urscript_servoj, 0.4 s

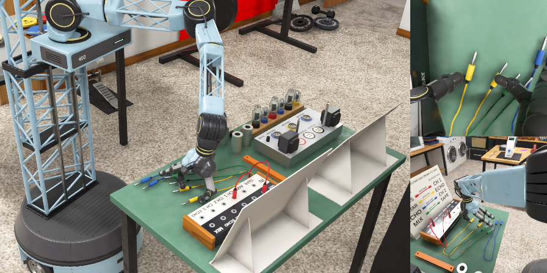R joints -30 86 -63 88 -107 -64 -43, 738 -132 29, -16 -10 -98, -98 14 14, 63, tips 0 -43 170, 30 123 159, 0 43 173, -30 124 157. Torso joints 648. Base. Camera 1485 -1294 1184, -43 71 -55, 83 55 5
servoj([-0.5203, 1.5031, -1.1052, 1.5319, -1.8758, -1.1204, -0.7465])
rq_move(150)
set_thumb([0.000, -0.043, 0.170])
set_index([0.030, 0.123, 0.159])
set_middle([0.000, 0.043, 0.173])
set_ring([-0.030, 0.124, 0.157])
set_torso([0.648])
set_base([0.000, 0.000, 0.0000])

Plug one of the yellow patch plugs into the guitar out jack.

rq_move(132)
set_thumb([0.000, -0.050, 0.175])
set_index([0.030, 0.125, 0.157])
set_middle([0.000, 0.047, 0.178])
set_ring([-0.030, 0.125, 0.157])
set_base([0.000, 0.000, 0.0001])
